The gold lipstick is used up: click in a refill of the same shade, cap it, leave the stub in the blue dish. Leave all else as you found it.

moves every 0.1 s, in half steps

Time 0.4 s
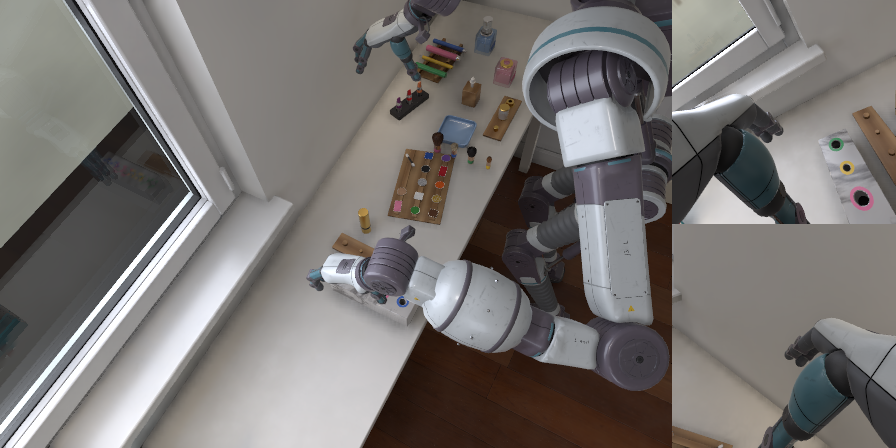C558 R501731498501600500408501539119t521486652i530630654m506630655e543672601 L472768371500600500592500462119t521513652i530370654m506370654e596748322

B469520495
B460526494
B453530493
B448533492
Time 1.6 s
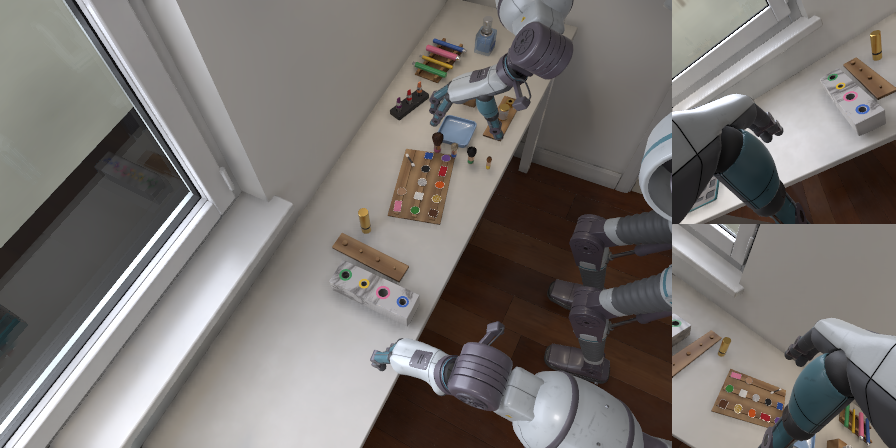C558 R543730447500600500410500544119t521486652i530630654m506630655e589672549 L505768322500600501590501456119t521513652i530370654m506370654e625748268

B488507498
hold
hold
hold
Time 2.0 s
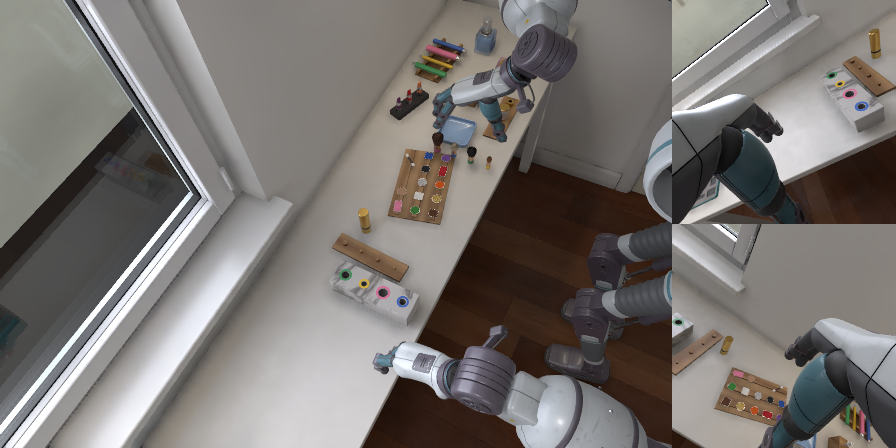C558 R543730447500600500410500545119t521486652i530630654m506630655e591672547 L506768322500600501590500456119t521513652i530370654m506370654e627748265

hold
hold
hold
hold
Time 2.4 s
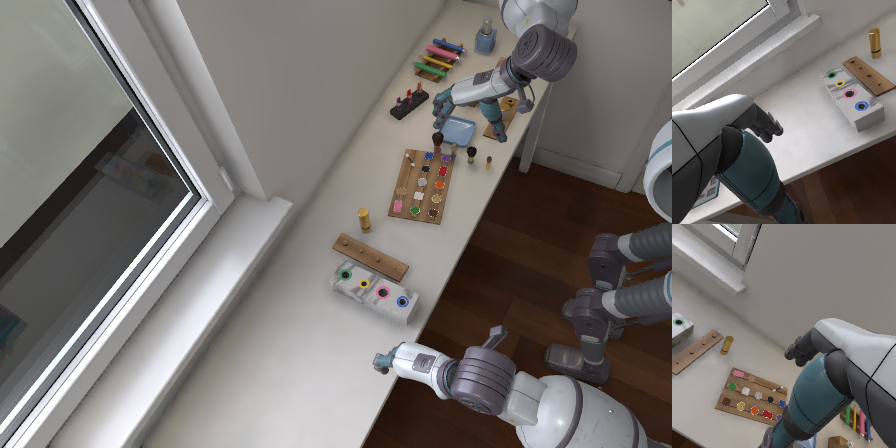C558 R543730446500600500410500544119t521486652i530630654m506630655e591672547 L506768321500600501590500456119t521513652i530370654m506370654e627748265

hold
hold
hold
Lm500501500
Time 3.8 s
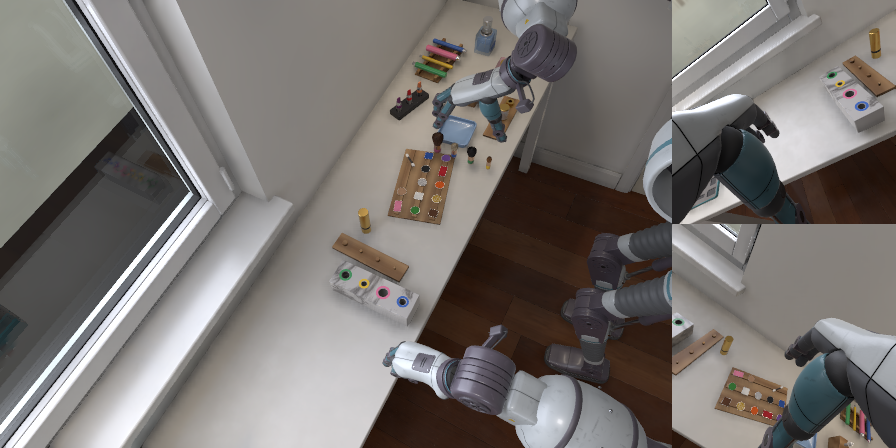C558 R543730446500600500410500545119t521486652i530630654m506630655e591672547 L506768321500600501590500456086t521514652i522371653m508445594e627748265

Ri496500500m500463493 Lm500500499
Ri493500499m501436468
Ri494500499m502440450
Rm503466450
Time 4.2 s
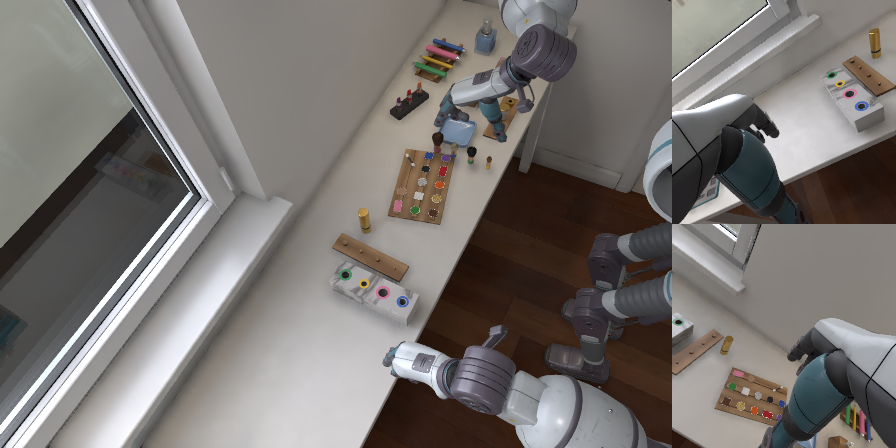C558 R543730446500600500410500545090t521486652i523629653m507565623e591672547 L506768321500600501590500456086t521514652i522371653m508445593e627748265

hold
hold
Rm500499496
hold
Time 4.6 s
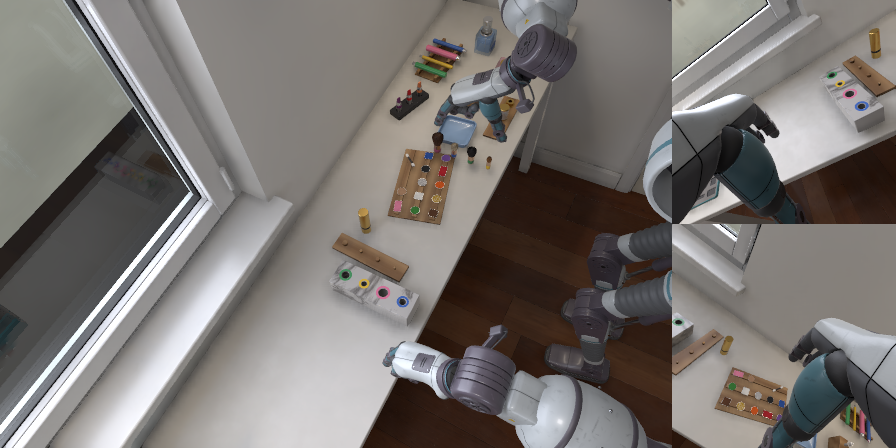C558 R543730446500600500410500545085t521486652i522629653m508554594e591672547 L506768321500600501590500456086t521514652i522371653m508445593e627748265

hold
hold
R494504499t500502501i499490502 L496502511502502498500t500498501i499510502
R488512500498502502500t500506501i499487502 L491504527505502497500t500495501i499513502
R474524499495504503500t500509501i500486501 L480510551507506493500t500491501i500514501
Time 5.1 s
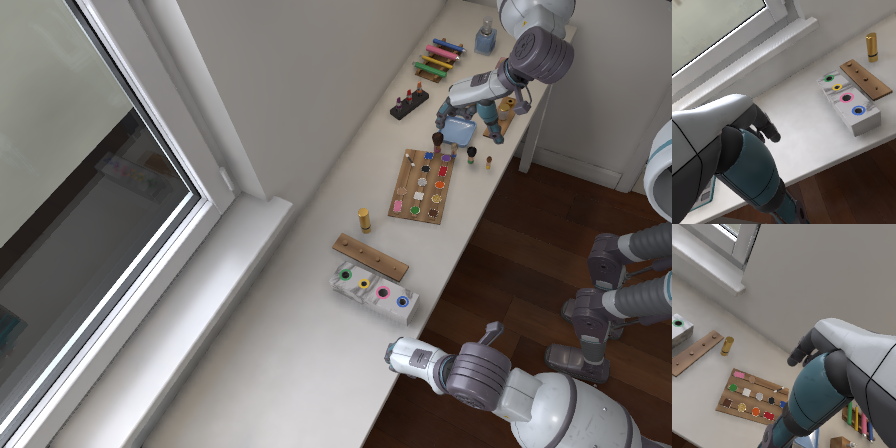C558 R542732446500600499411500545076t521489652i521618654m508554593e591673547 L505768325502600503589500455077t521511652i521382654m508445593e624748265

R462532499495504503500t500511501i500489500 L470514572512508490500t500489501i500511500
R450542497493506505500t500511501i500490500 L465516589514510488500t500489501i500510500
R442550493493508507500i500490500e487538491 L463518597516510489500t500493499
R438554492491508506500t500504498i500489500e488540490 L463518601519510487500t500495498i500506500
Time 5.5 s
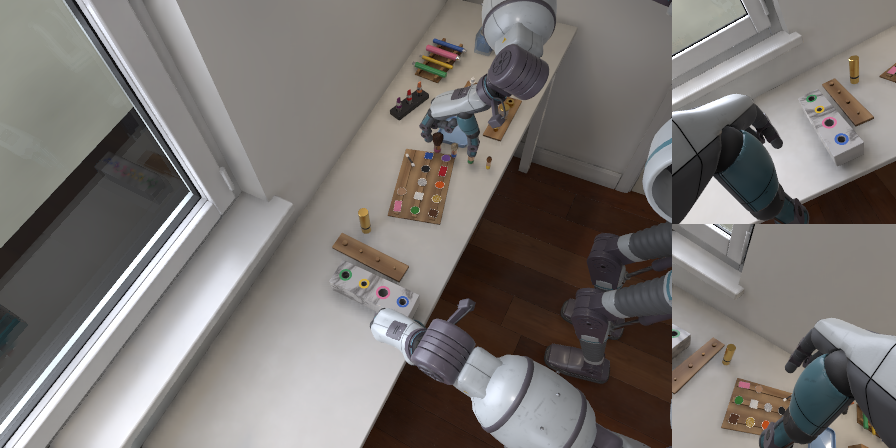C558 R530741445496600494413500550057t522502654i521604654m508554593e589680545 L498772345511599513585497448059t522498654i521394654m508445593e609745265

R438556494491508506500t500506499i500489500e490542490 L463518601519510487500t500494499i500504500
R436554496490508508500t500509499i500495500e490544488 L461518600519512487500t500492500i500503500
R438556494490508508500t500510500i500497500e490546488 L463518601518512489500e416506533
R438556494490508508500t500511500e488546486 L463518601518510489500t500494500e420522546
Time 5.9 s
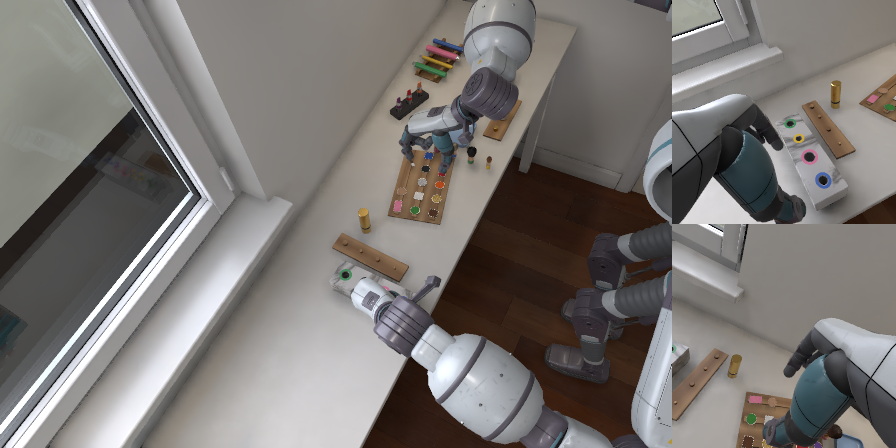C558 R517753444492599488416500555043t522512653i521597654m508554593e586689542 L490776367522595523580495440049t522490653i521397654m508445593e589743269

R436554494490508508500t500506500e489546484 L462520603519510487500t500498500i500503500e424534557
R436554494490508508500t500505500i500499500e491546482 L460520602521510488500t500489500i501512500m500501497
R436556494490508508500t499500500e490544480 L460520602520510490500t500498500i500499500m500501500
R438556494490508508500t500509499i501490499m500500498 L462520603518510489500i500496500m500500501
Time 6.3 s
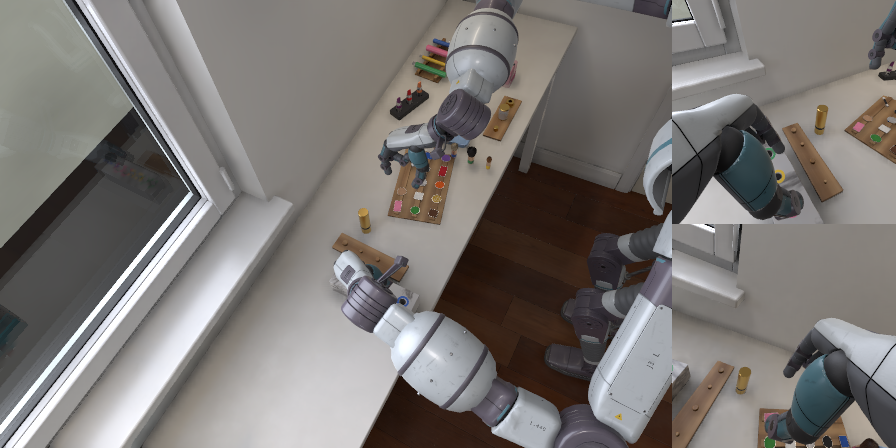C558 R503765442487598483420500560037t521518653i522596654m508554593e584698538 L482780389533588533575496434040t522484653i522401655m508446592e573751283

R438556494491508506500t500501500i500499500m500501500 L464522603519510487500t500504500
R438552494490508508500t500503500i500498500 L462518605519510487500
R440554493490508508500t500499501i499504501m500500501e490540476 L462520603518510489500
R448546494493506507500e490532478 L464520595516510489500
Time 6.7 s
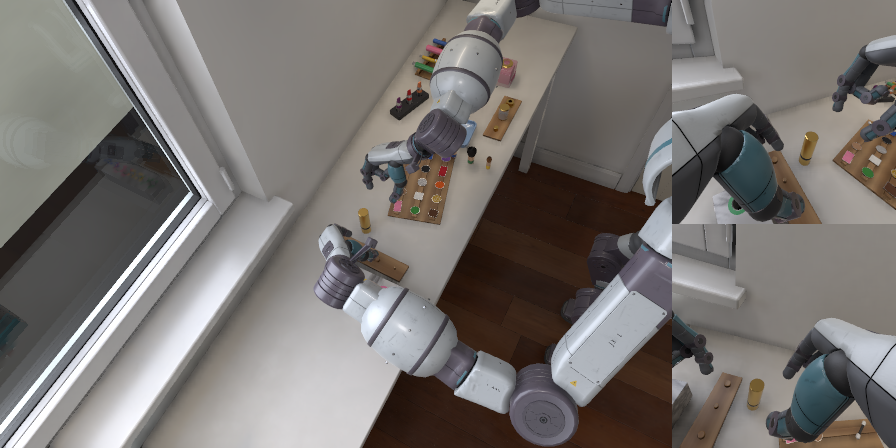C558 R490777441482596477423500564033t521521653i522595655m508554593e581708533 L475783411545580540569498427045t522487653i521398655m508445593e560761304

R456536496495506507500e492526480 L470518584514508490500
R470526498495504505500 L478512561509506494500
R482514499497502504500 L487506536507504497500
R494504497 L497502516
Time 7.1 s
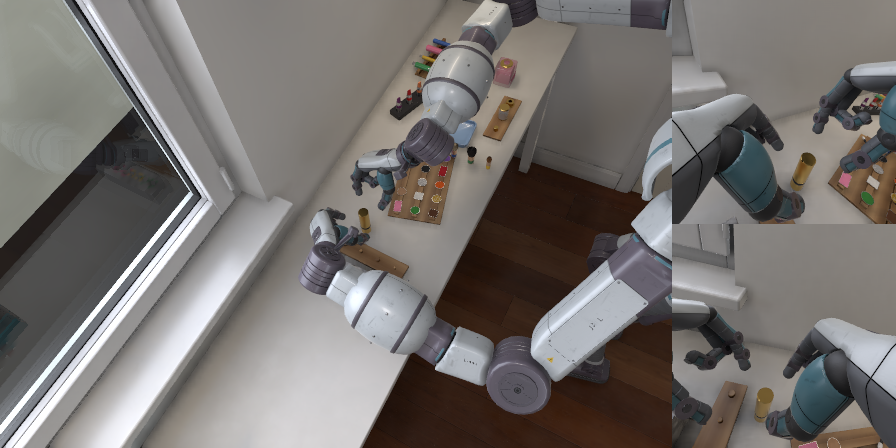C558 R484782441479595475425500566034t521521653i521595655m508554593e580712530 L471785423551575543565500424045t522487653i521398655m508445593e553765318

R500502498
hold
hold
L499510506t500497500i500502500
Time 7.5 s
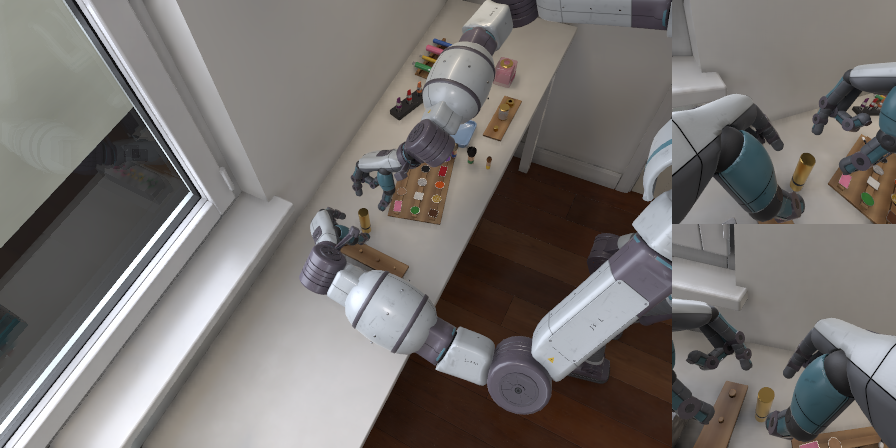C558 R484782440478595475425500566034t521521653i521595655m508554593e580712530 L471785423550575543565500424045t522487653i521398655m508445593e553765319

L502522513t500494500i500505500
L503542525i500509500
L506558534500498500500t500495500i500505500
L513572539t500496500i500505500
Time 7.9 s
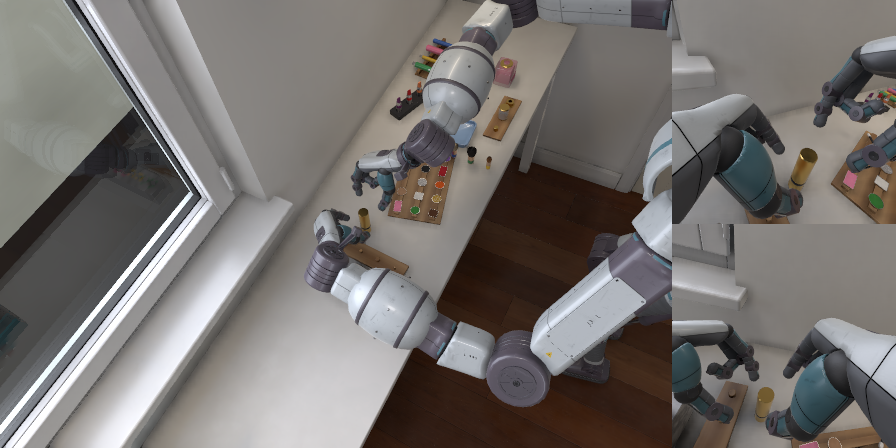C558 R484782440478595476425500566034t521521653i521595655m508554593e580712530 L472795429550575543566500425035t522481653i522405655m508445593e554768323

L519576540t500495500i500505500
L520564532
L521546520t500496500i501504500
L516532513t500496500i500503500
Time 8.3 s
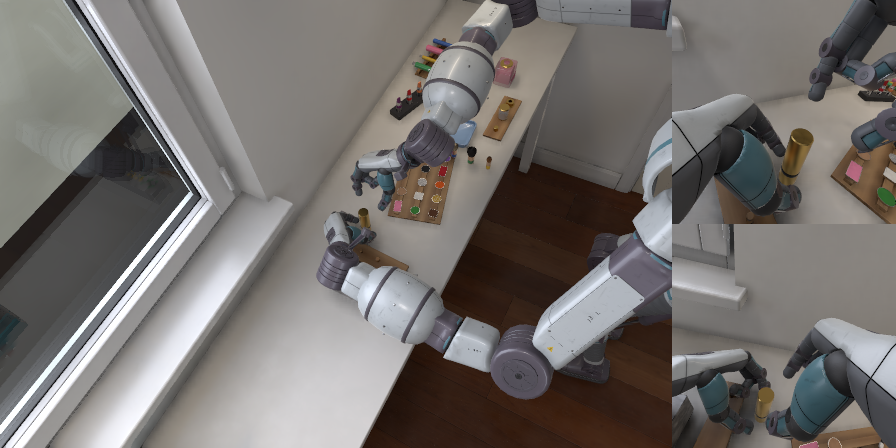C558 R484782440478595475425500566034t521521653i521595655m508554593e580712530 L476808435550575544566500425028t521476653i522410655m508446593e558773327

L514520511t500500499i500501500
L507510507t500496499i500505499m500500499
Lt500499500i500501500m500501500
Lt500498500i500502500m500500499
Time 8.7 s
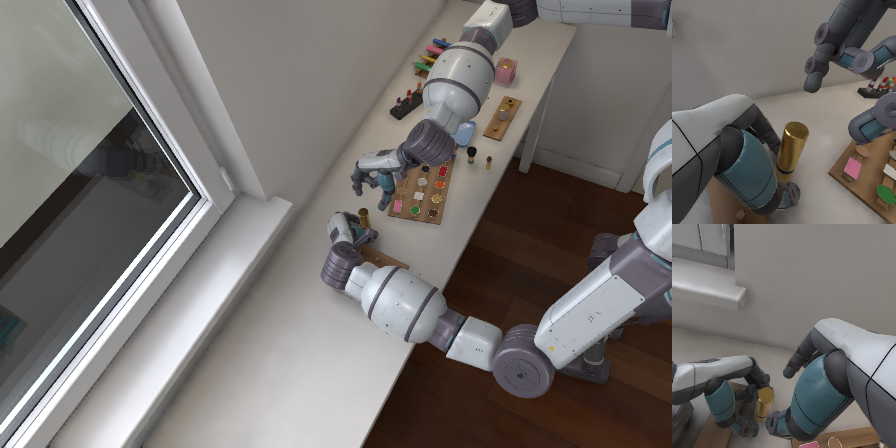C558 R484782440478595475425500566034t521521653i521595655m508554593e580712530 L477810437550575544566500425024t522473653i522412654m508446592e559775328

Lt500493499i501507499m500500497
Lt500499500i500502500m500500501
Lt500497501i500503501m500500502
Lt500495501i501504501
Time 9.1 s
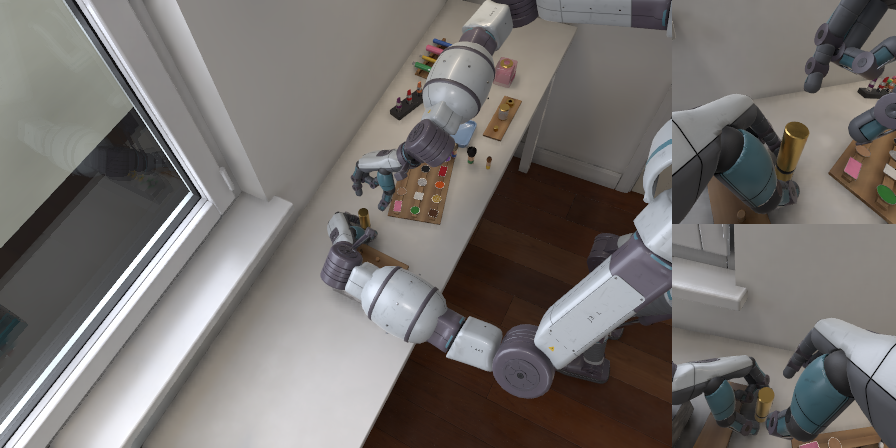C558 R484782440478595475425500566034t521521653i521595655m508554593e580712530 L477810436550575544566500425019t521470653i523415655m509446592e559775328

Lt500491500i501509500
Lt500490500i501506500
Lt500500499i500501500
Lt500495498i501507498m500500498
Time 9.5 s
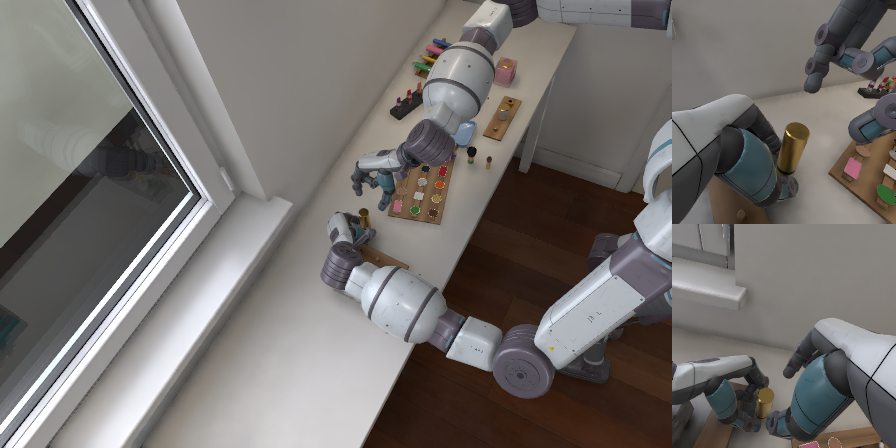C558 R484782440478595475425500566034t521521653i521595655m508554593e580712530 L477810436550575544566500425012t521465653i523420655m508446593e559775328

Lt501489497i502514496m500501496
Lt501484496i502517495
Li502515495m500500496
L500502500t502483496i503516495m500500496
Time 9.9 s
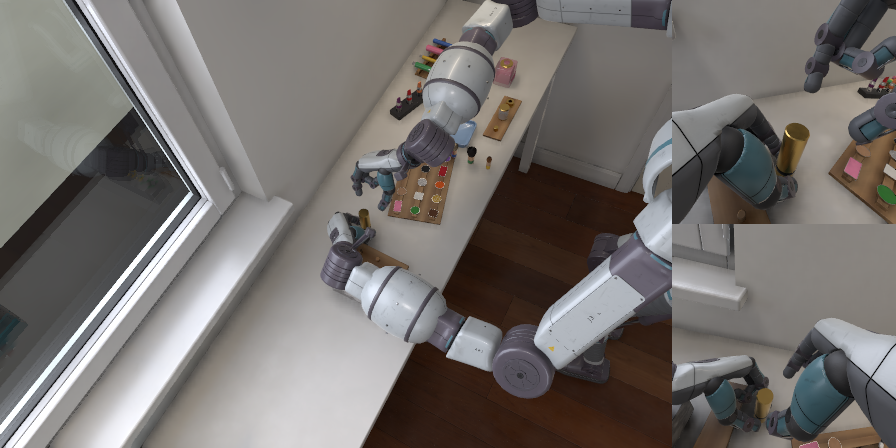C558 R484782440478595475425500566034t521521653i521595655m508554593e580712530 L477810436550575544566500425010t521464653i523422655m509446589e559775328

L500504500i503516495m500500496
L500504498m500500496
hold
L500504500m500500496
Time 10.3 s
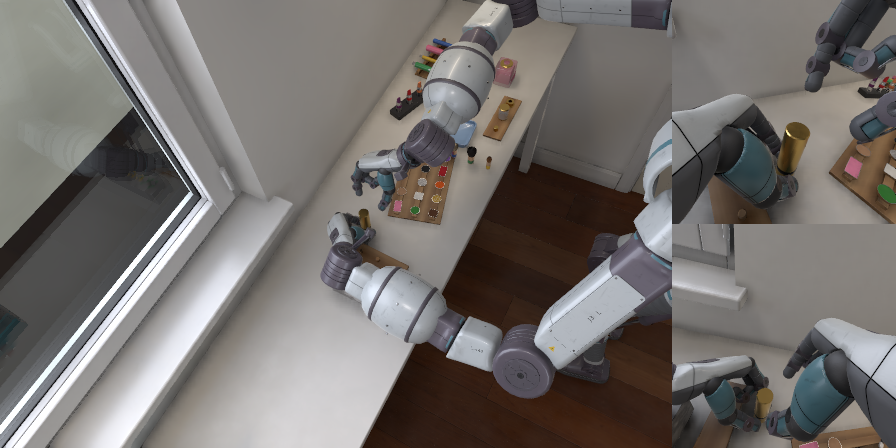C558 R484782440478595475425500566034t521521653i521595655m508554593e580712530 L477810436550575544566500425010t522464653i524422655m509446584e560775328

hold
R498502500t500503500i500497500 Lm500499497
R494508499
R489518496t500508499i501492499m500500499
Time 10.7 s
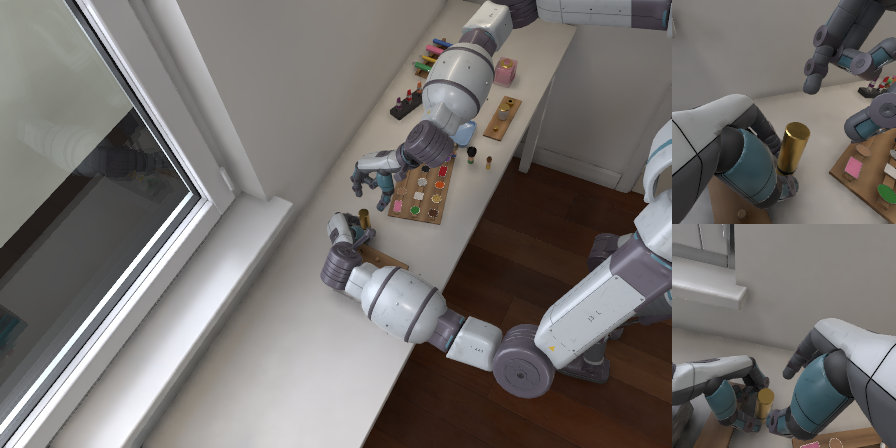C558 R483783440478595476425500566030t522523653i522593655m508554592e580712529 L477810436550575544566500425010t522464653i524422655m509445580e559775328

R481536492t500503500i500497500m500500501 Lm500499498
R477550492498502502500t500504499i501494499m500500499e492526476
R481550490t500499500i500499500m500501501
R486542489
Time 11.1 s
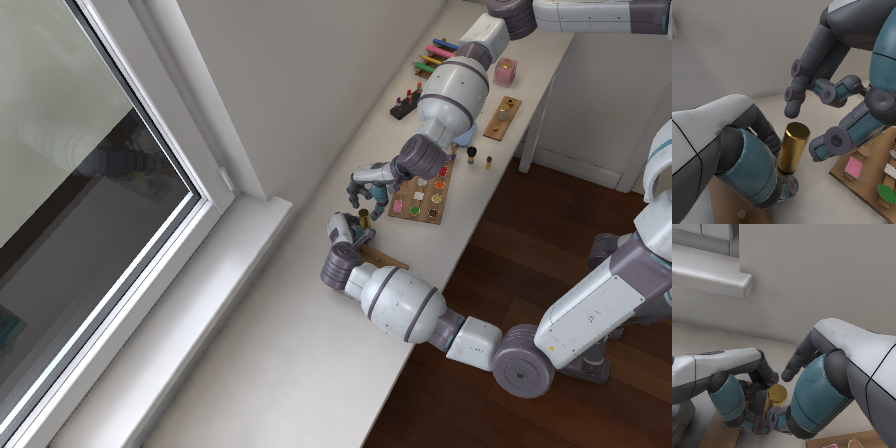C558 R480791438478594475425500567023t522527653i522588654m508554592e579717525 L477810436550575544566500425011t522464653i524422655m509444578e559775328

R491534492t500504499i500495499m500500499 L502504500
R495522495t500500501i500499500m500500501
R498512498t500501500i500499500
Rt500507499i501494499m500500498
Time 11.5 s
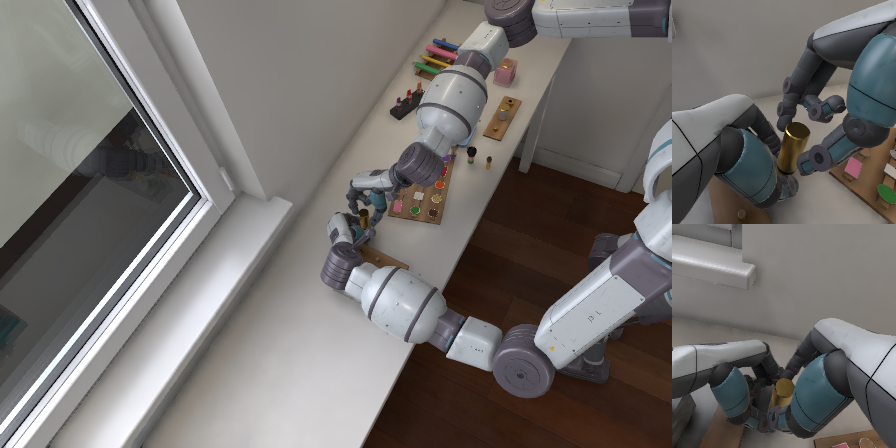C558 R478797437478594475425500567023t522528653i523587654m508554593e578721523 L477810436550575544566500425011t522464653i524422655m509444578e560775328

Rt500502500i500499500m500501500
Rt500505499i500496499m500500498
Rt499498501i499503501m500500502
Rt500502501i500498501
Rt500505501i501495501
Ri501491500
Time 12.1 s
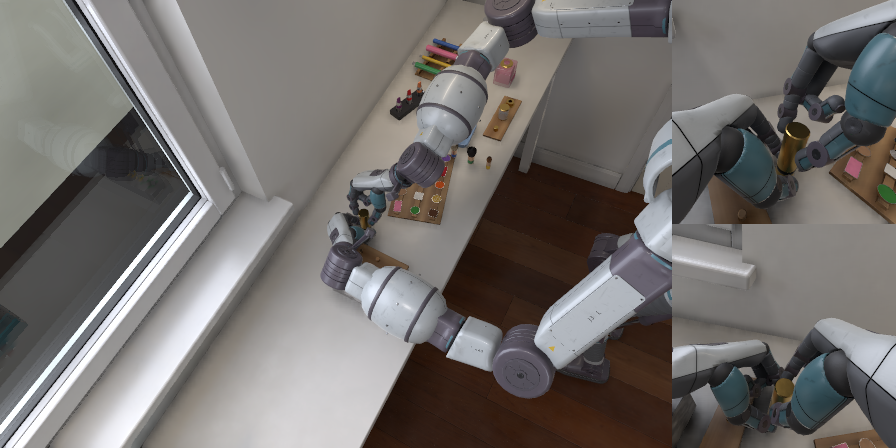C558 R478797437478594475425500567015t522533654i523583655m508554593e578721523 L477810436550575544566500425011t522464653i524422655m509444578e560775328

Rt500506500i501494500
R498500500t500502499i500499499
Rt501508498i501493498m500500498
Rt501515496i502487496m500499496
Rt501518495i502484495
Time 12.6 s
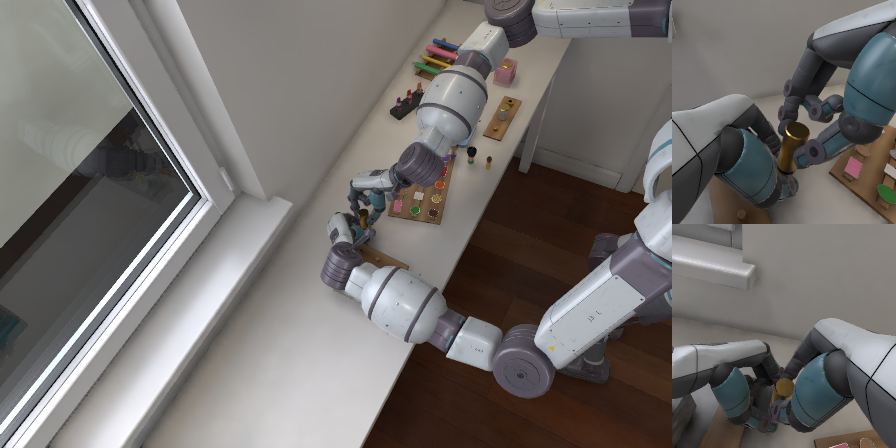C558 R478797437478594475425500567010t521536653i524578655m508554591e578721523 L477810436550575544566500425011t522464653i524422655m509444578e560775328

Rm500500496
Rt502517495m500500496
Rm500500496
Rm500500496
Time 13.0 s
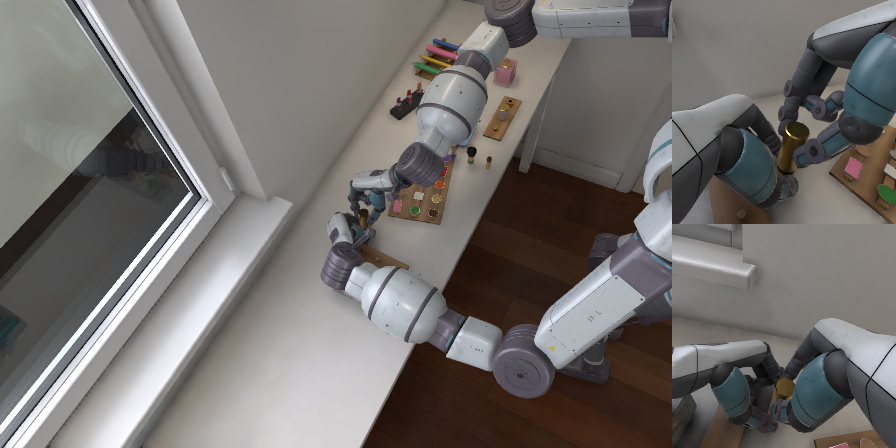C558 R478797437478594475425500567009t521536653i523578654m508554587e578721523 L477810436550575544566500425011t522464653i524422655m509444578e560775328

hold
Rt503522494i503480494m500500496 Lt502479493i503521493m500500501
Rt505537485i506465485m500501497 Lt504463485i506536484m500500502
Rt508550475i510453474 Lt506451476i509548474
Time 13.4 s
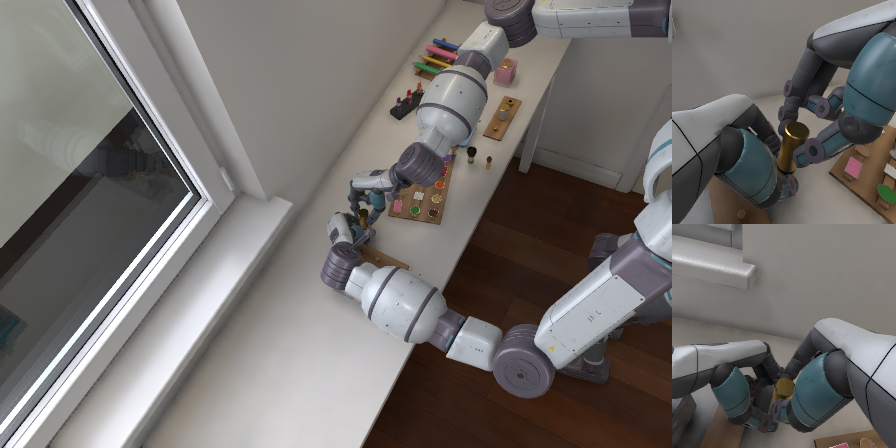C558 R478797437478594475425500567009t521537653i523578654m509554582e578721523 L477810436550575544566500425010t522463653i524422655m509444579e560775328

Rt507550475i509453474m500501498 Lt506451475i509548473m501500500
R500498500i508452473m500501498 Lt506451475m500500499
R500494500t508549476 Lt506452476i510549473
R500486500t508546478i509454476e495486503
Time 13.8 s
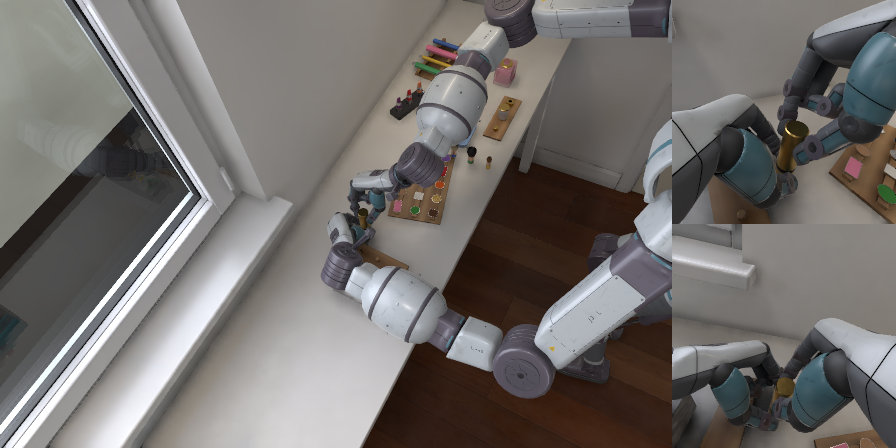C558 R478796437478594475426500567008t520538653i524578655m509556579e578721523 L477810436550575544566500425009t522462652i524421655m509444579e560775328

R500480500t508544480i508457478m500500499
R500474498t508541482i507459481 Lt505454478i509547475
R502480500t508539484i507462483 Lt506456479i509546476
R500486502t507537485i506464484 Lt506457480i509545477
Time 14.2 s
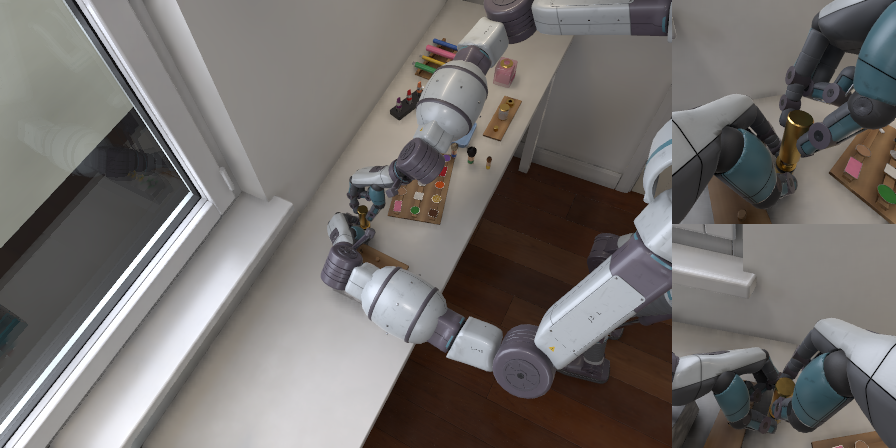C558 R478792437477594475425500567009t520538653i524578655m509556578e578718523 L477810436550575544566500425009t522462652i524421655m509444579e560775328

Rt507535486i506465485
R500498500t506534487i506466486 Lt505458481i508544478
hold
Li508543479
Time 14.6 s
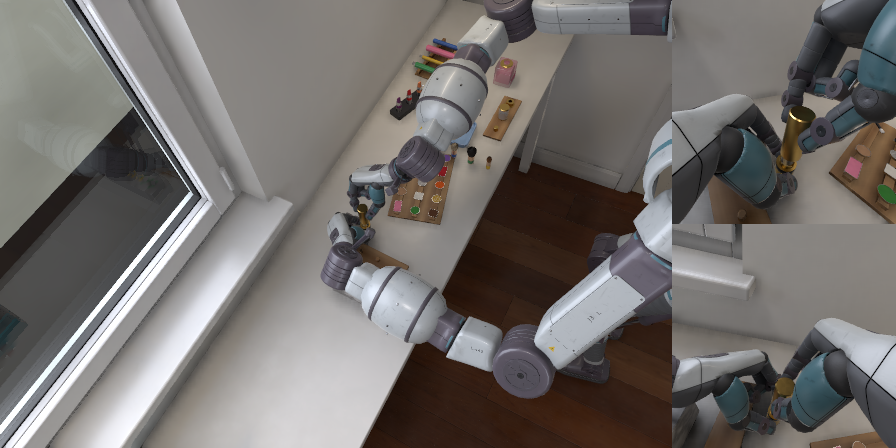C558 R478791437478594475425500567009t521538653i523578655m509556578e578718524 L477810436550575544566500425009t522462652i524422655m509444579e560775328

R498498500t506532488i506469487 Lt505461483i507541481
R498490500t505527491i505473490 Lt504467487i506535485m500500499
R500480502t504524492i504476491 Lt503473491i504529489
R507468507t503522493i503478492e502478513 Lt503477493i504526491
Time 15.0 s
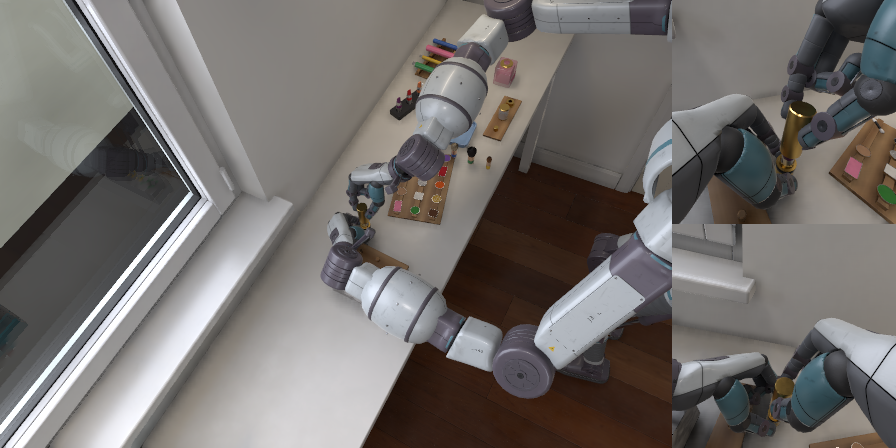C558 R478789437478594475426500567009t522537653i524578655m509556578e578717524 L477810436550575544566500425009t522462653i523421655m509444578e560775328

R512464512t503520494i503480493e504472519 Lt503479493i504523492
R513472517t503519494i503481494 Lt502480494i503521493
R513488515t503519495 Lt502481495i503520494
R508496510t503518495i503482495 Lt502482495i503519494
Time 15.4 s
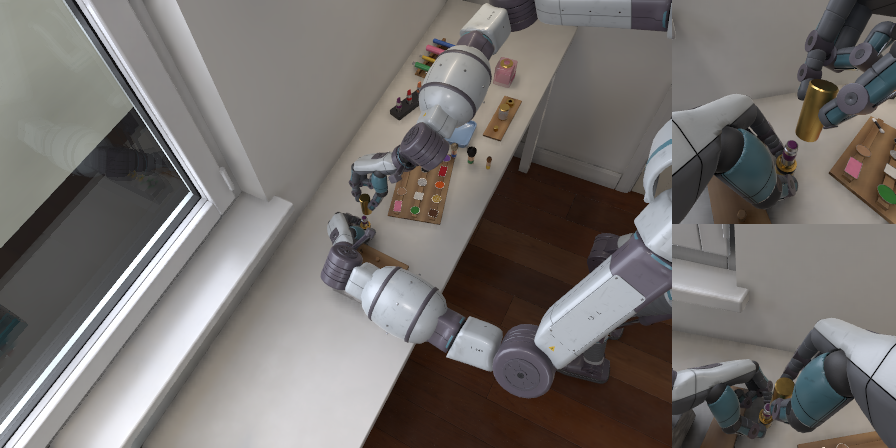C558 R481783440477594475426500567010t522537653i523578655m509556578e579713528 L477810436550575544566500425010t522463653i523422655m509444578e560775328

Rt502518495 Lt502482495
Ri502483495 Lt502483495i503518494
Rt502517495i502483495 Li503518495
R500502502 Li503517495
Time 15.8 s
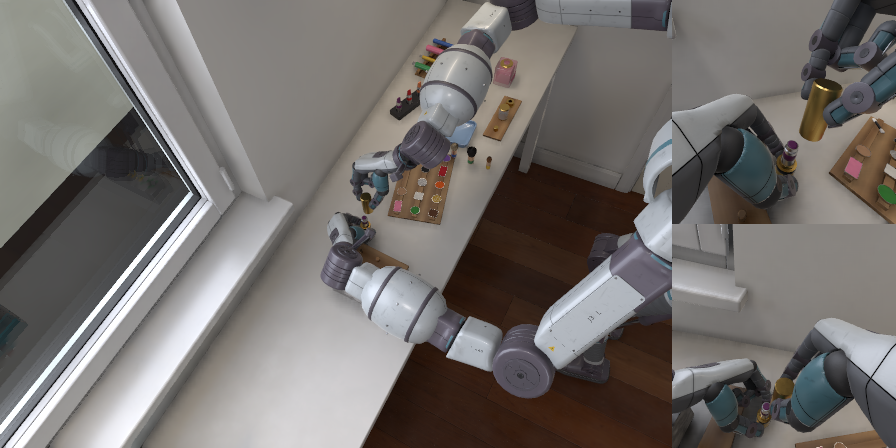C558 R481783440478594475425500567010t522537653i523578655m509556578e580713529 L477810436550575544566500425010t522463653i524422655m509444578e560775328

R502506511502500500500
R506512523 Lt501484496
R510524543502498502500
R513540558503498505500e534512537
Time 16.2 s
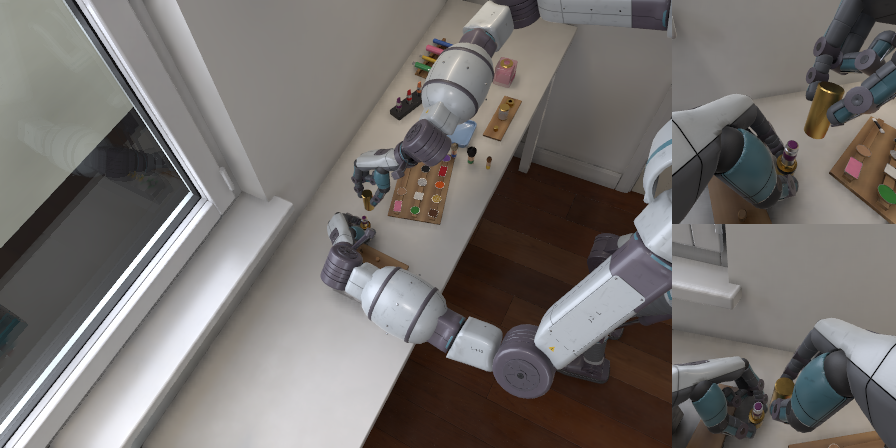C558 R482785444477594476425499567010t522537653i523579655m509556578e583714532 L477810436550575544566500425010t522463653i524421655m509444578e560775328

R513562549e530522526
R509574528e519534508
R504570511e511536498
R498548502e505526493
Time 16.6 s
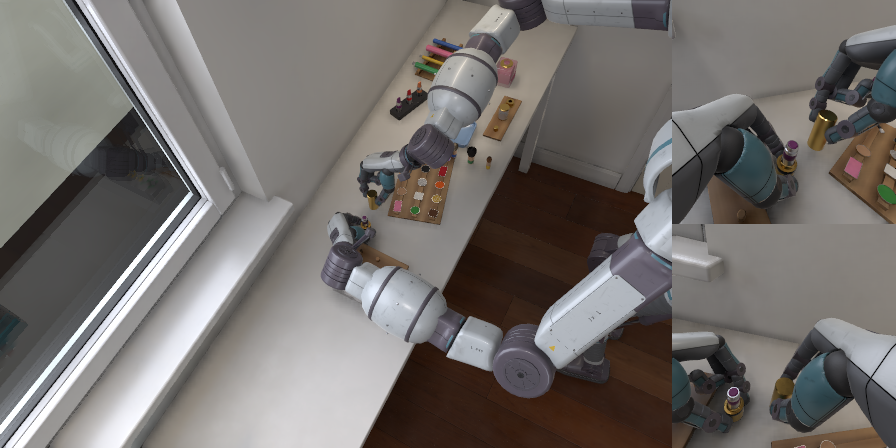C558 R485799453476594477425497566010t522537653i523579655m509556578e587720535 L477810436550575544566500425010t522464653i524422655m509444578e560775328

R500534498e501518492
R500524500
R500514500
hold
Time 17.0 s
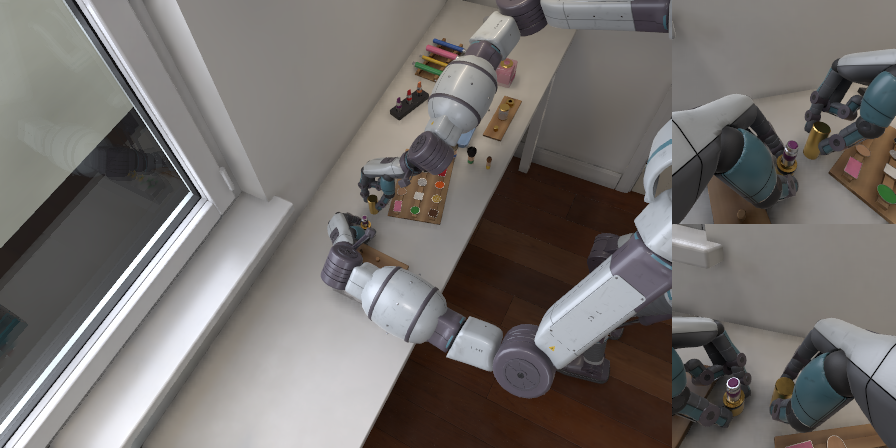C558 R485804453476594477425497566010t522537653i523579655m509556578e587723534 L477810436550575544566500425010t522464653i524421655m509444578e560775328

hold
Rt500508498i501492498
Rt500499500i500499500
Ri500501500
hold
Rt500500499i500501500
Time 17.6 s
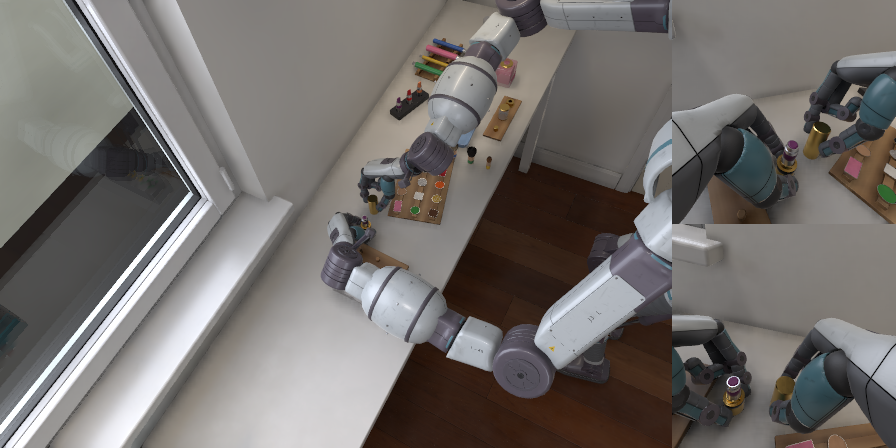C558 R485805453476594477425497566013t522535653i523580655m509556578e587723534 L477810436550575544566500425011t522464653i524422655m509444578e560775328

Rt500499500i500501500
Rt500495500i499505500m500500501
Rt500492500i499508499m500499506
Rt499495500i499506499m500498509
Rm500498509
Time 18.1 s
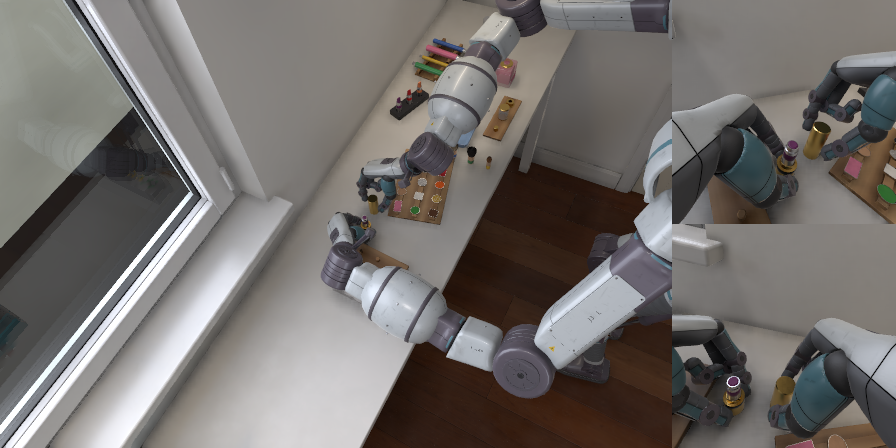C558 R485805453476594477425497566022t522528653i522588654m509554584e587723534 L477810436550575544566500425011t522464653i524422655m509444578e560775328

Rm500500507
Ri500499500m500501505
Rm500500503
Rm500500502
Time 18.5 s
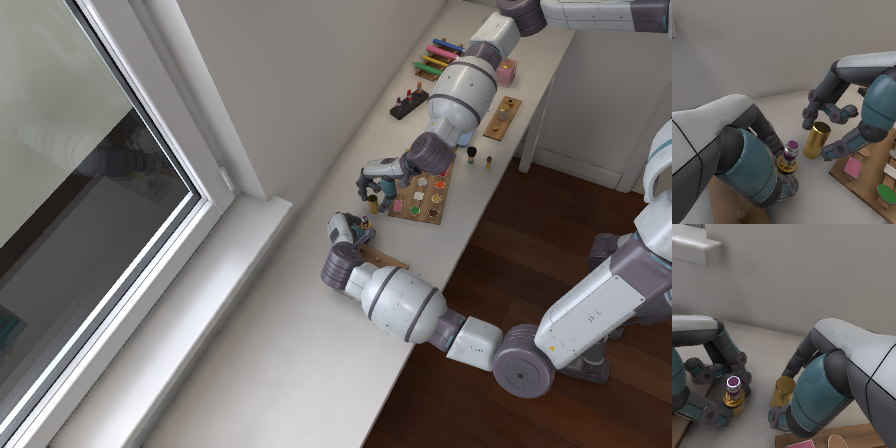C558 R485805453476594477425497566022t521528653i522588654m509554592e587723534 L477810436550575544566500425011t522464653i524422655m509444578e560775328

hold
Rm500501501
hold
R502496502t500497500i500503500
R503488505
R505470505t500503500i500498500
R506448501t500504500i500498500e499470514
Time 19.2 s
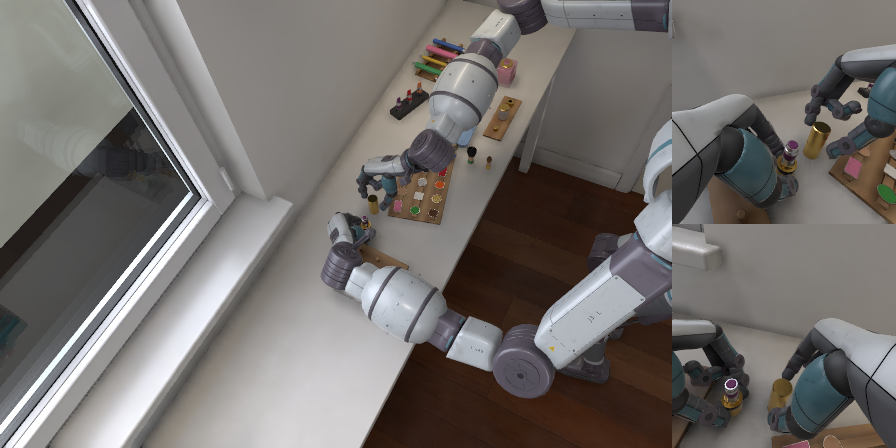C558 R485802453476594477425497566025t521526653i522589654m509554593e588722535 L477810436550575544566500425011t522464653i524422655m509444578e560775328

R499438484t501508499i501494499m500500497e485464501
R482444454499500496500t500501500i500499500m499500500e468470474
R473476436i500501500m500500501e458492451
R468514435499500496500t500504500i500496500m500500499e460512442
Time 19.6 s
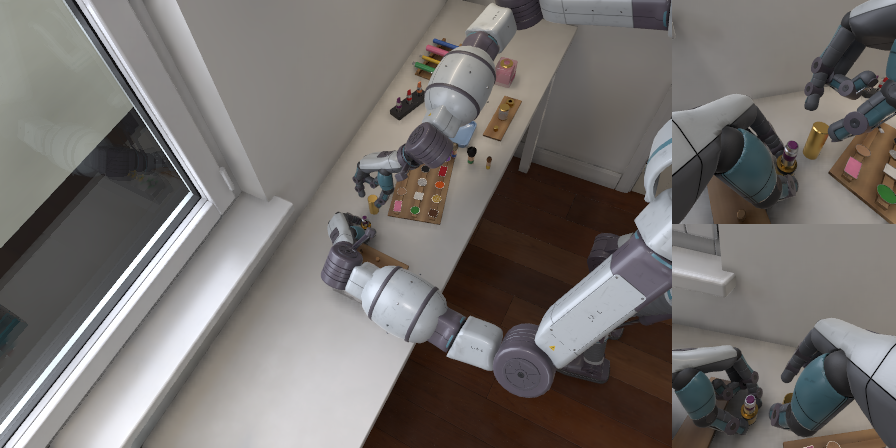C558 R482791445477594476425498566019t522531653i523587654m508554592e583716531 L477810436550575544566500425011t522464653i524422655m509444578e560775328

R475548450t500499501i500501501m500500501e471528448
R481548472t500502501i500498501m500500501e485526462
R490538488t499500500i499500500
R495528493t500508498i500492498m500500498
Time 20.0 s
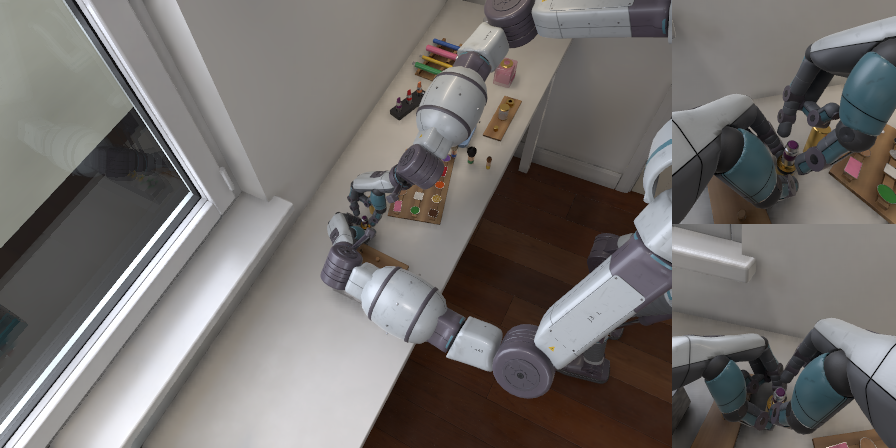C558 R479800438479595476425500566017t521533654i523585655m509554593e578722522 L477810436550575544566500425011t522464653i524422655m509444578e560775328

R497518495t500501500i500498500m500500501
Rt500502500i500499500m500500501
R498504500t501507499i501494499m500500498
Rt500499500i500501501m500501500
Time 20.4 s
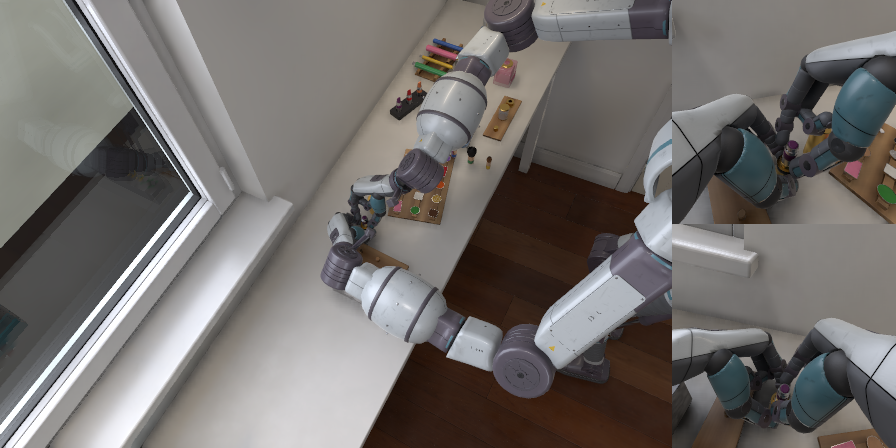C558 R478802437478595476425499566009t522537653i523579654m509554592e578723521 L477810436550575544566500425011t522464653i524422655m509444578e560775328

Rt500500501i500499501m500500501
Rt500497501i500499501
Rt500499500i500497500
Ri500496501
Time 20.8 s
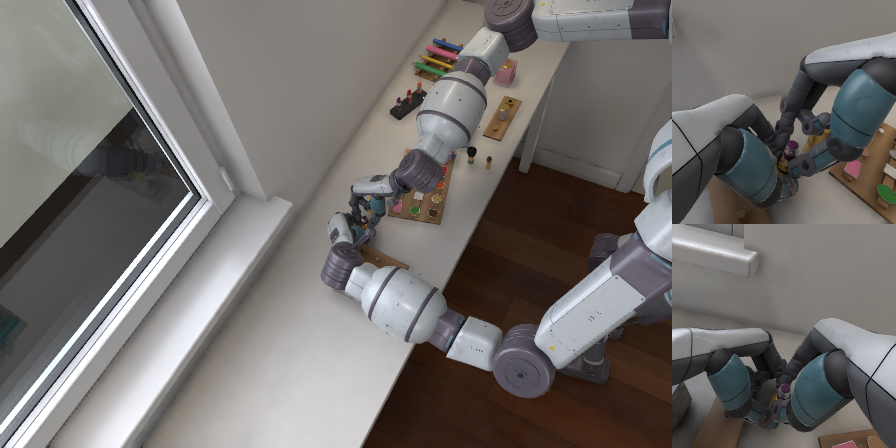C558 R478802437478595476425500566009t522536653i524576655m509554593e578723521 L477810436550575544566500425011t522464653i524422655m509444578e560775328

Ri500496500
Ri501495500
Rt500504500i501496499m500500499
Rt500509498i501493497m500500497
